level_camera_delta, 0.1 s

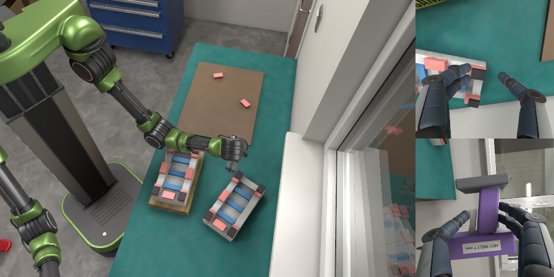R -190 1075 84, 99 0 13, 0 -100 0, 47, tips 0 -35 145, 12 31 147, -12 27 147. L 127 1180 627, 0 100 0, 50 0 86, 47, tips 0 32 145, 12 -32 146, -12 -32 147. Base. Camera 1302, 1 84 54, 100 -1 0

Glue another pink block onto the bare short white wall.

R499500500500500500485t500506499i500497500m500497500 L500500500500500500499t500500500i500500500m500500500 B500501504
